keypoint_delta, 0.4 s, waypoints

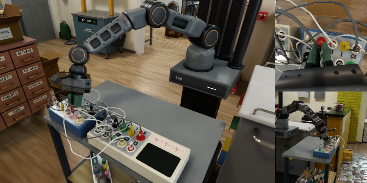R -243 428 590, -13 89 -44, -96 1 29, 11. Base. Camera 1372, 0 53 85, 100 -1 0

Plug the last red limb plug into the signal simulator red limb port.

R501503500496500502504500500 B500500500
